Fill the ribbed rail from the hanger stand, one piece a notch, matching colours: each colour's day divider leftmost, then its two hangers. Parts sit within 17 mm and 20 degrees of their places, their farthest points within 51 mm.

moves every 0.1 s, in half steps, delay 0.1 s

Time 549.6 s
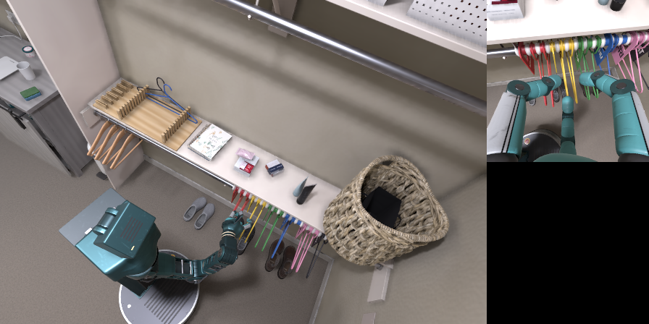C556 R542808371549562561551536422033t500480653i524514652m477514653e490836317

B489500499
B483500499
B476500499
B470500499
B464500498
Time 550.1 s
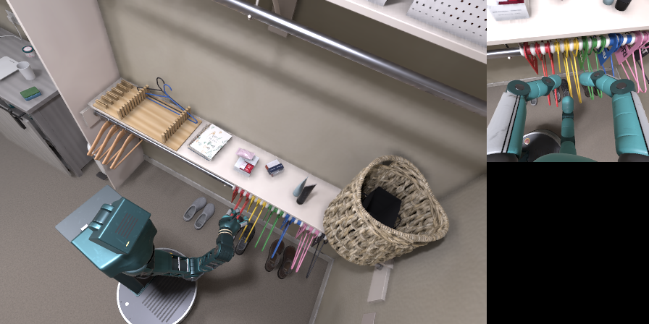C556 R537808375550562561551536422033t500480653i524514652m477514653e485835321

B459500498
B454500497
B449500497
B444500497
B440500497
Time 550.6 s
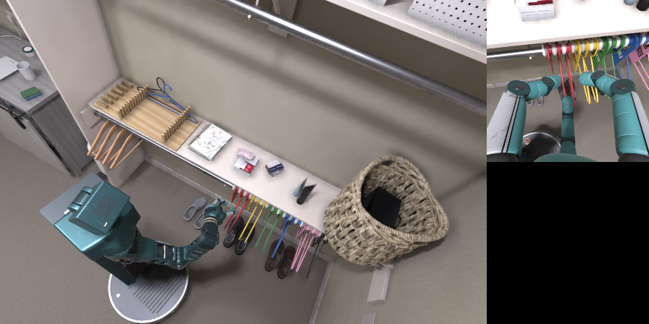C556 R520808387550562560550536421033t500480653i524514652m477514653e467835334

B436500496
B432500496
B429500496
B427501496
B426501495
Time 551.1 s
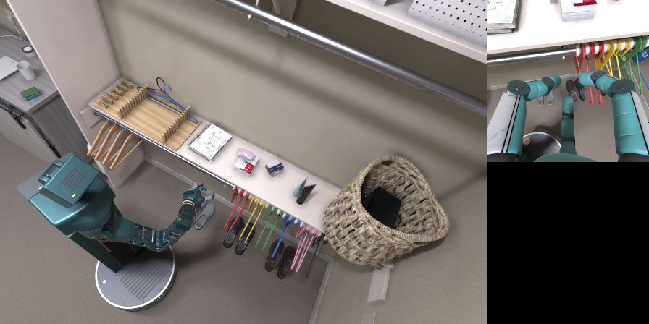C556 R494808406551562560549536421033t500480653i524514652m477514653e441835353

B423501496
B422500498
B422500497
B423500497
B423500495
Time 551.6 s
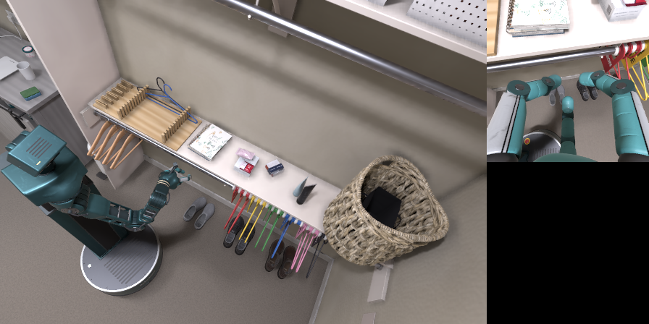C556 R463807429552562559548536420033t500480653i524514652m477514653e410835377

B424500496
B426501495
B428501496
B431500497
B434500499
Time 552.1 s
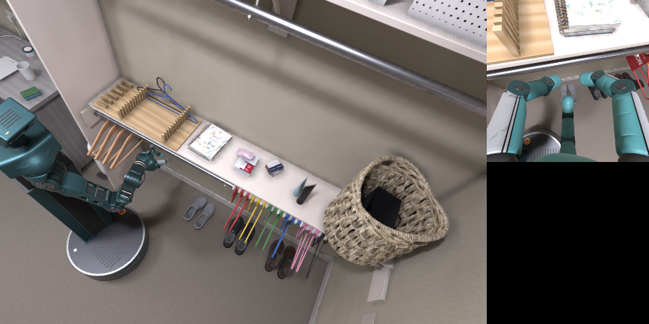C556 R436807449553562558547536419033t500480653i524514652m477514653e379835400

B437500497
B440500496
B445500497
B450500497
B456500497
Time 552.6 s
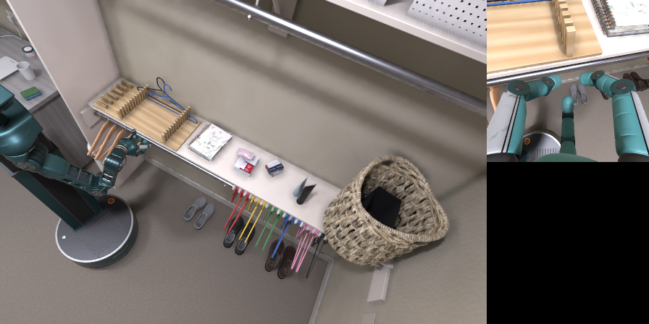C556 R409807471553562558546536419033t500480653i524514652m477514653e354835420

B461500498
B466500498
B472500498
B478500499
B484500499
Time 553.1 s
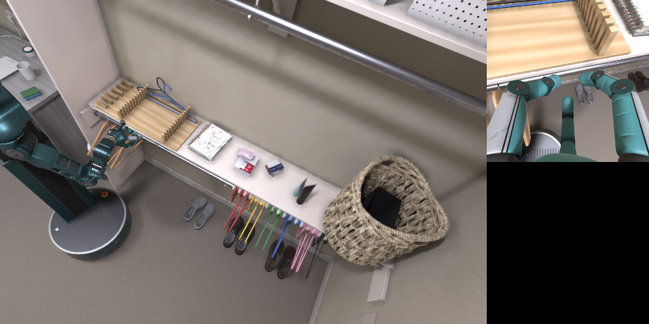C556 R395807483554562557545536418033t500480653i524514652m477514653e340835433

B491500500
hold
hold
R505488509500502503500
R506474525501506506500
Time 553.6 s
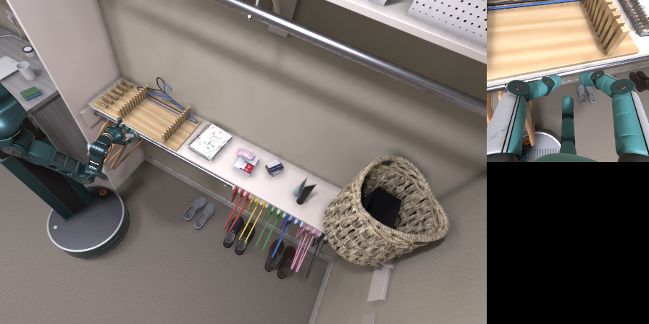C556 R392807486554562557545536418033t500480653i524514652m477514653e336835435

R506456546502510510500
R510444562504512511500
R513438577506516512500
R514442585506518515500
R513450592507518516500
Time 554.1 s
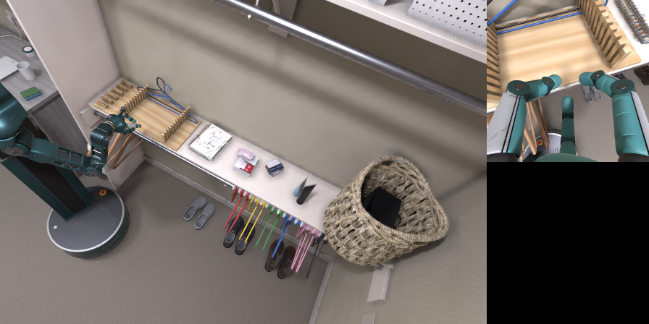C556 R394796498553565554535541416033t500480653i524514652m477514653e345827446

R512460597507518513500
R510470603507518513500
R510480606506520512500
R510486606506520512500
R507490606506520512500
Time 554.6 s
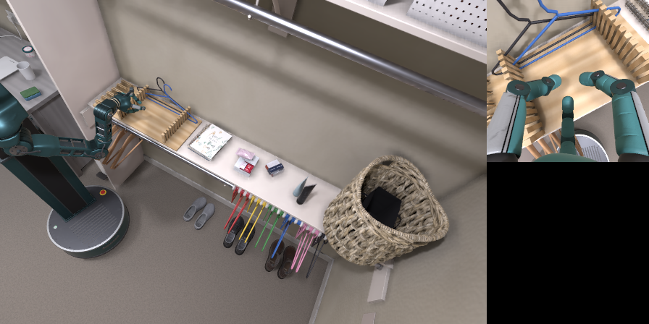C556 R397787523552570549514549414033t500480653i524514652m477514653e348816467

R504494606504520511500
R502496607504522511500
R499498607504522511500
R498500604502522510500
R500508595502520507500
